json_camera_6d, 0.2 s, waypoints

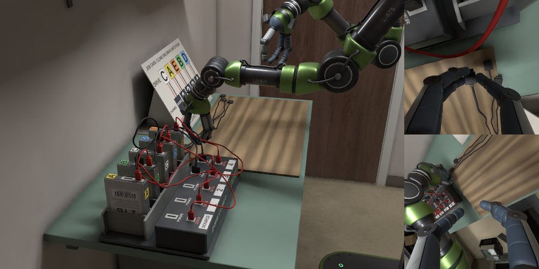R 212 -239 1380, -31 92 22, 71 7 70, 39, tips 0 -22 146, 12 23 147, -12 45 146. L -14 12 1404, 2 93 37, -82 -20 54, 13, tips 0 15 146, 12 -12 145, -12 -18 148. Base. Camera 690, -2 -90 -43
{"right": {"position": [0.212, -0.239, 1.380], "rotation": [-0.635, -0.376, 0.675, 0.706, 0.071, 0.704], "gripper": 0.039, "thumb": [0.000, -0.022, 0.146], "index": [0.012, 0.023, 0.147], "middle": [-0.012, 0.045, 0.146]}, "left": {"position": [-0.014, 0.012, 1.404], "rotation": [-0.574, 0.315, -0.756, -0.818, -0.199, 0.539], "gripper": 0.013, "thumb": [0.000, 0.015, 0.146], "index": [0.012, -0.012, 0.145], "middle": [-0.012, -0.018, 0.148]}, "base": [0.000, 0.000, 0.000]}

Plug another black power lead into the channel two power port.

{"right": {"position": [0.211, -0.239, 1.379], "rotation": [-0.635, -0.376, 0.675, 0.706, 0.072, 0.704], "gripper": 0.033, "thumb": [0.000, -0.025, 0.146], "index": [0.012, 0.024, 0.147], "middle": [-0.012, 0.025, 0.147]}, "left": {"position": [0.035, -0.074, 1.397], "rotation": [-0.712, 0.336, -0.617, -0.702, -0.335, 0.628], "gripper": 0.000, "thumb": [0.000, 0.008, 0.144], "index": [0.012, -0.012, 0.145], "middle": [-0.012, -0.007, 0.144]}, "base": [0.000, 0.000, 0.000]}
